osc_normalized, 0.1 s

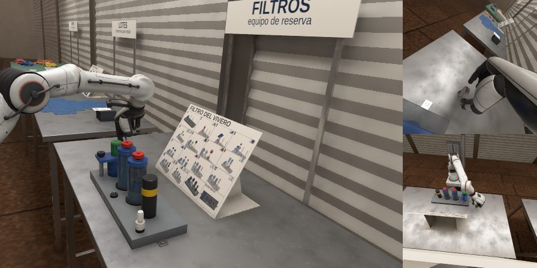R 641 400 73, 2 -6 -100, -1 100 -6, 34, tips 22 28 176, 22 105 178, 9 62 105, -14 57 94, -31 55 84. Base. Camera 262 -720 507, 53 79 -29, 84 -53 9

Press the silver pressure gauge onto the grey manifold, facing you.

[-0.002, 0.001, 0.032, 0.009, -0.078, 0.000, 0.50, 0.000, 0.000, 0.000, 0.000, 0.000, 0.000, 0.000, 0.000, 0.000, 0.000, 0.000, 0.000, 0.000, 0.000, 0.000, 0.000, 0.000, 0.000]
